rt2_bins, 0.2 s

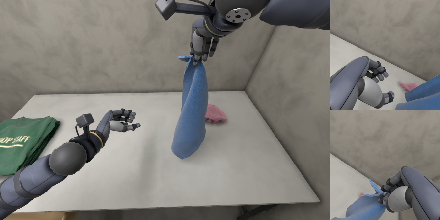R 522 -87 1311, 24 -1 -97, 97 2 24, 0, tips 15 35 125, 22 51 126, 2 48 126, -13 47 122, -27 49 110. L 463 109 1111, 42 -80 -42, -89 -47 0, 36, tips 15 -22 124, 21 -72 125, 4 -72 125, -13 -72 122, -28 -75 109. Base. Head 0 45. Camera 132 0 1494, 71 0 -71, 0 -100 0

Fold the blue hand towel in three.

0 130 128 128 127 129 150 255 128 128 128 128 128 128 128 128 128 128 128 128 128 128 128 128 128 128 128 128 128 160 128 128 128 128 128 128 128 128 128 128 128 128 128 128 128 128 128 128 128 128
